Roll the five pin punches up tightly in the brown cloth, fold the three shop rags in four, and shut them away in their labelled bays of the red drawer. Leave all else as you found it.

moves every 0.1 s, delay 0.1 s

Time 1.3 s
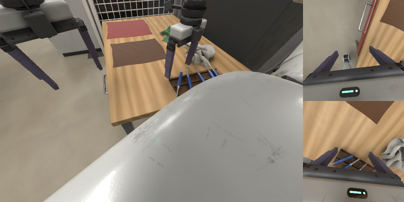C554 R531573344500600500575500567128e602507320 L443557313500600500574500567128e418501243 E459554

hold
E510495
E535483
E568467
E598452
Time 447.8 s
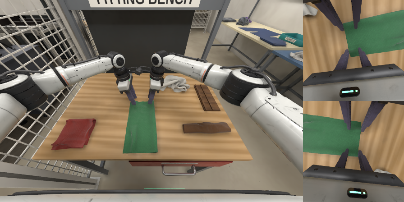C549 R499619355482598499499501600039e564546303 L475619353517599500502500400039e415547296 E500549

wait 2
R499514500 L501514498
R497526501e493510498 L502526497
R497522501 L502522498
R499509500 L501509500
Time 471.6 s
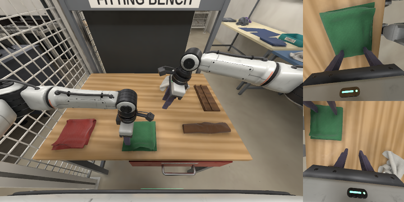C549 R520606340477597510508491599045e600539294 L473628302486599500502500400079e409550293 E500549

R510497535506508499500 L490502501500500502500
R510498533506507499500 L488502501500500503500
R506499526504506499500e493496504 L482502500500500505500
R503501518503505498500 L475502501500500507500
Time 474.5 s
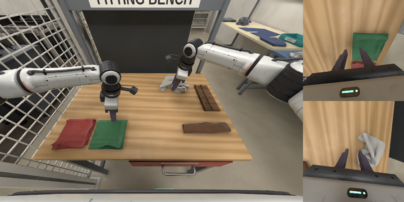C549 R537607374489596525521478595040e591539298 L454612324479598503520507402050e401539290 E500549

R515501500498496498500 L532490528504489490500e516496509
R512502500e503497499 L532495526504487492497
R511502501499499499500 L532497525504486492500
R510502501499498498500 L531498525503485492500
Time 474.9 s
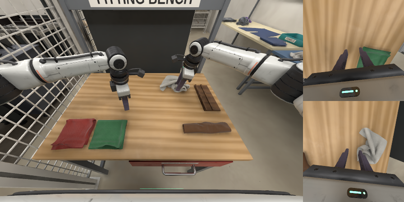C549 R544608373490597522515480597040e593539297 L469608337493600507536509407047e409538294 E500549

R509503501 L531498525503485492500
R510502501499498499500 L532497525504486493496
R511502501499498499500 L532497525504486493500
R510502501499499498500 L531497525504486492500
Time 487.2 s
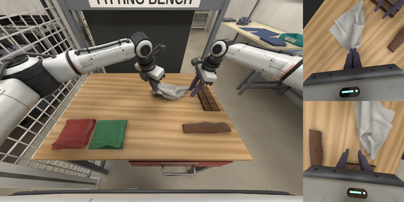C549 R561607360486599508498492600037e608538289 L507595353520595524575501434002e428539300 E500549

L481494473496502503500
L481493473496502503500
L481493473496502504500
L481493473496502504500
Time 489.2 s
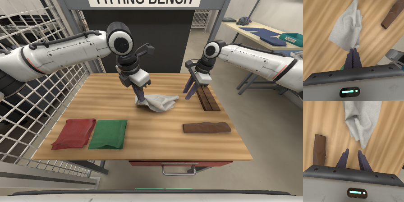C549 R550608354485599502487496599039e605539291 L490589329512598512572500430002e412534295 E500549

R468503481496490501500e486500508
R480502488498494501500
hold
L500500500
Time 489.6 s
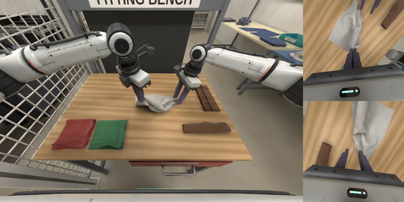C549 R538610346484599496473500596040e600540294 L490590329512598512572500430002e412534295 E500549

hold
hold
hold
R496513502499495502480
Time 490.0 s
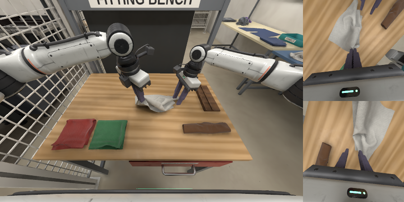C549 R537610346483599496473500596040e600540294 L490590329512598512572500430002e412534295 E500549

R493526503498489504460
R492531503498487504500
R493529504499488504500
R495524502
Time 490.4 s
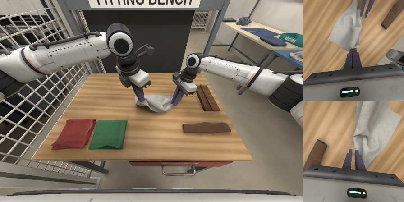C549 R535621347480597490458501591002e596546295 L490590329512598512572500430002e412534295 E500549

R498517501500498501500
R500511500
R500506500
R500503500
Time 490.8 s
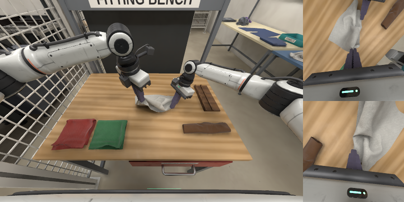C549 R534628347478597488455501589000e593550296 L490590329512598512572500430002e412534295 E500549

R500503500
hold
R501502500
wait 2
R505502494
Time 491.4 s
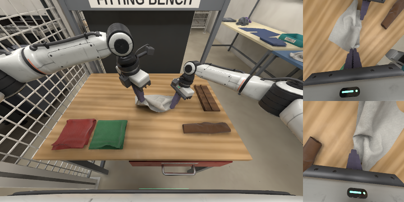C549 R534628348478597489455500589000e593551296 L490590329512598512572500430002e412534295 E500549

R509502488
R511502485e518497492
R510502485
R510502485
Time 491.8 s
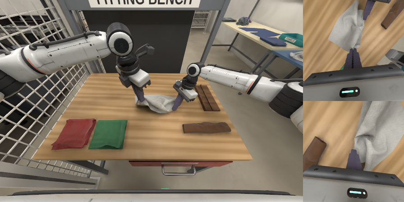C549 R537627343478597489455499589000e598550294 L490589329512598512572500430002e412534295 E500549

R511502485
R512502485
R511501486
R506499491
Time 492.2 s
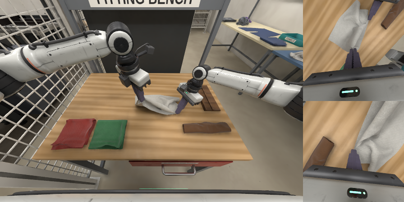C549 R542627337478597489455500589000e605549290 L490589329512598512572500430002e412534295 E500549

R502495497500500500515
R499492501500501499500
R498491504501502497531
R498492505501501497500
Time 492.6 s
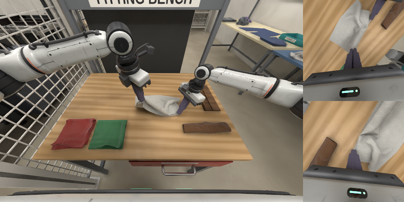C549 R542625336479597490456500590000e607548288 L490589329512598512572500430002e412534295 E500549

R498493505501501497540
R497492505501502497540
R497492504501502497540
R499496502501501499536
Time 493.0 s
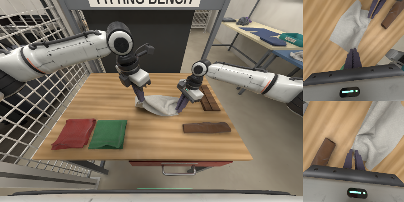C549 R541622338484598492458500591021e605546290 L490589329512598512572500430002e412534295 E500549

R500499501
R500500501500500500500
R500500500
hold
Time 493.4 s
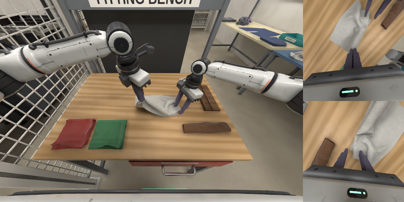C549 R541621339484598493458500591046e604545291 L490589329512598512572500430002e412534295 E500549

hold
hold
R497501498500505504485
R495502495500510508469
R496502494500511510500e517504487
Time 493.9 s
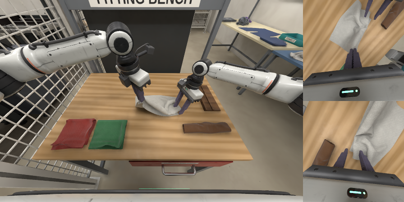C549 R540621338480598494463498593046e606546290 L490589329512598512572500430002e412534295 E500549

R496501495500511510460e517503486
R495502495500512510464
R495503495500511509500
R497507497500507505500
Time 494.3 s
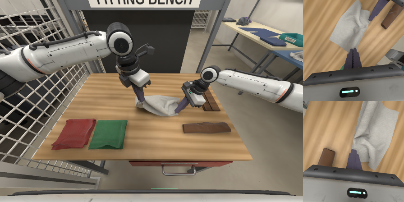C549 R538622335465594499481494598000e613548284 L490590329512598512572500430002e412534295 E500549

R499512499500502502500
R500511500
R500507500
R500504500
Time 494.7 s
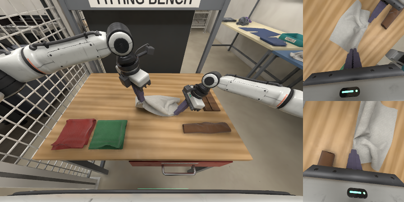C549 R538626335462592500485494599000e615551282 L490590329512598512572500430002e412534295 E500549

R500504500500500500510
R500502501500500500509
R500501503499500500514
R499501504
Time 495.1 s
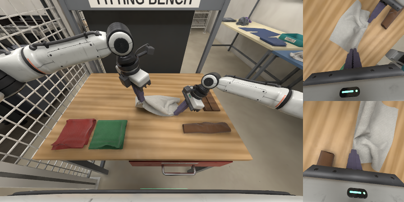C549 R538627335462592500485494599000e615552282 L490589329512598512572500430002e412534295 E500549

R499501504499500499513
R500502503
R500502504499500500506
R500501504
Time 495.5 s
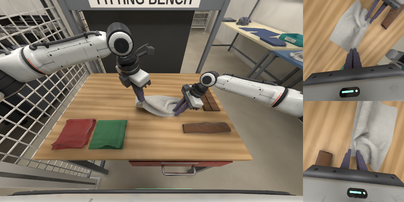C549 R537627337462593499485495599026e613552283 L490589329512598512572500430002e412534295 E500549

R500502503499500500506
R499502504
R499502504500500499505
R500502504
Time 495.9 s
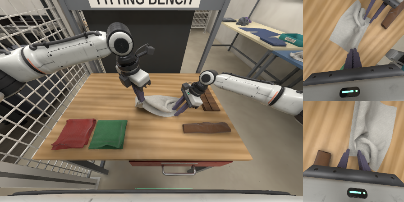C549 R537627339462592497485497599037e611552285 L490589329512598512572500430002e412534295 E500549

R500502504500500500500
hold
hold
hold
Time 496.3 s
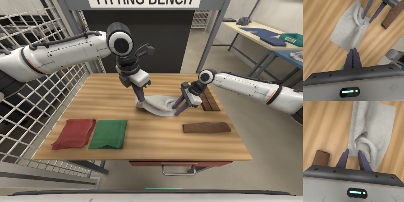C549 R537627340462593497485497599037e610552285 L490589329512598512572500430002e412534295 E500549

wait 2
R500502500499500499500
hold
R500502501498500500500
R500502501498500500494
R500502501
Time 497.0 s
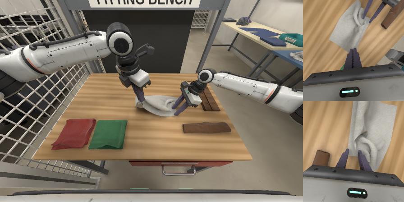C549 R537627340463593495485499599037e609552286 L490589329512598512572500430002e412534295 E500549

R500502502500500500490
R500502503
R500502503499500500492
R500502502
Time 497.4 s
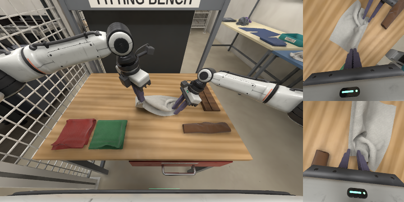C549 R537627341462593495485499599027e609552287 L490589329512598512572500430002e412534295 E500549

R500502502500500499496
R500502503
R500502503499500500495
R500502503499500500500
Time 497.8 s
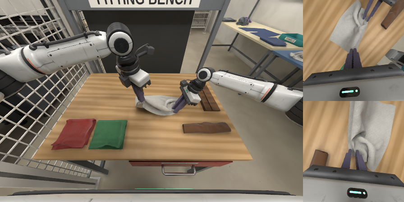C549 R537627342463593495485500599017e607552287 L490589329512598512572500430002e412534295 E500549

R500502502500500500497
R500502503
R500502503500500499495
R500502503
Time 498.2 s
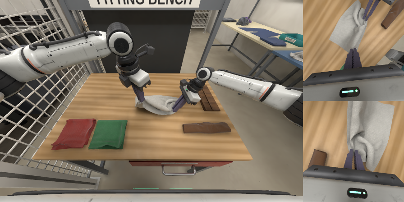C549 R537627343462592494485500599008e607553288 L490589329512598512572500430002e412534295 E500549

R500502503
hold
hold
R500502501
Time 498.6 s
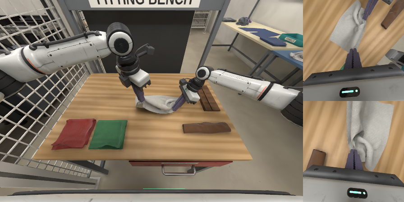C549 R536627344463593494484500599002e606553289 L490589329512598512572500430002e412534295 E500549

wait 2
R500492498500501500500 L498496502500505500500
R501482495500502499500e507489498 L496492504500510500500
R501477494500502499500e508485498 L495489505500511500500
R500476493500503499500 L495489505500512500500
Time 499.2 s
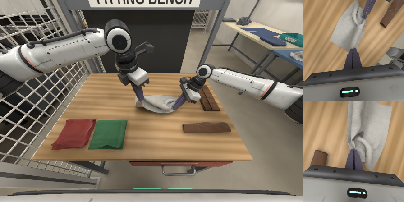C549 R536623343463593495486500599002e607550288 L489588330513598511566500425002e411533295 E500549

R500472492499505499500 L494489508500514500500
R501469491499508499500 L493488510500515499500
R501468491499509500500 L493487511501516499500e496494498
R502468490499509500500 L493486511501517499500e497493498
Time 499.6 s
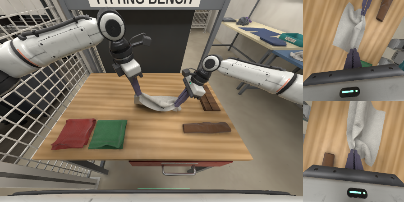C549 R537611339465594498495500600002e611544286 L486582334516598508550499413002e410532294 E500549

R501468490499509500500 L492486511501517499500
R501468490499509499500 L492487511501516499500
R501467491499509499500 L492487510501516499500
R501467490499509500500 L492487510501517499500
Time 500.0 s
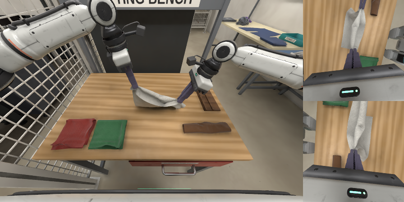C549 R537597335465594502509501600002e616538283 L483576338520598505526500403002e410529294 E500549

R501467490499509500500e505483495 L492487511500517499500
R501469490499510499500e504483495 L494487511501517499500
R500476487497512500500e505489494 L501489509503517499500
R499483483496513501500e506493493 L509491508504517499500
